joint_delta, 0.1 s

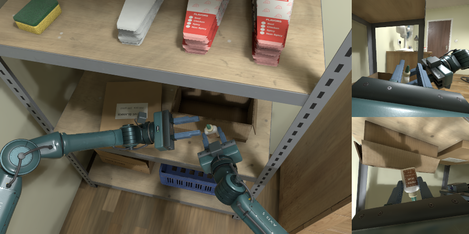R joints 91 63 -92 114 33 -36 -137, 596 -209 158, 89 32 -34, -43 84 -32, 38. L joints 102 5 -127 68 -95 -50 18, 580 -157 215, 21 -94 28, -94 -27 -20, 31. Torso joints 23. Camera 162 -209 922, 52 14 -84, 22 -97 -2

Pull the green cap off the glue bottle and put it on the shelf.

R499500501500499500501490 L498488502483499504509485
